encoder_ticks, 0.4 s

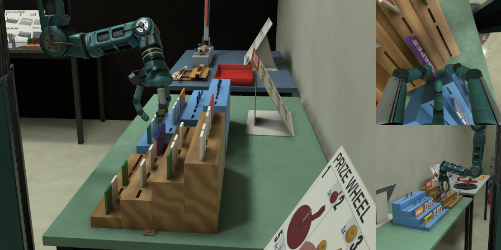R joints 21 -5 109 -35 -82 -125, 336 -172 145, -3 -3 -100, -20 98 -2, 33, tips 0 -25 152, 22 13 152, -21 12 152. Torso joints 844. Base. Camera 143 -1437 519, 21 93 -30, 97 -22 -1
2289,1990,3287,1650,1119,620,33,0,-25,152,22,13,152,-21,12,152,844,0,0,2048

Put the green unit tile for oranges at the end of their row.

2499,1991,3260,1694,1274,460,33,0,-24,152,22,13,153,-22,12,152,844,0,0,2048
